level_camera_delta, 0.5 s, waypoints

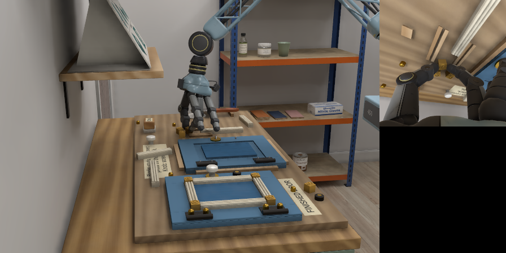R -8 456 1493, -16 97 -17, 50 -7 -87, 17, tips 0 -21 176, 30 125 156, 0 20 178, -30 125 157. Base. Camera 507, 0 30 95, 100 1 0

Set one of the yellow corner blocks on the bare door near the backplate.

R500498500500500500483t500511496i500487510m500483493r500487510 B500500500
